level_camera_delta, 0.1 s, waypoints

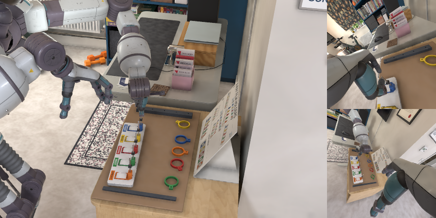R -216 706 1081, 0 100 0, 75 0 67, 119, tips 21 -14 152, 30 130 154, 6 130 155. L -71 1099 1649, -1 99 11, 17 11 -98, 11, tips 24 -35 134, 26 -79 135, 8 -54 92. Camera 1230, 2 55 84, 100 -3 0

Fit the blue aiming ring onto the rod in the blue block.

R500500500500501500500t500500500i500500500m500500500 L561474484497425500499t500498500i499500500m501500500
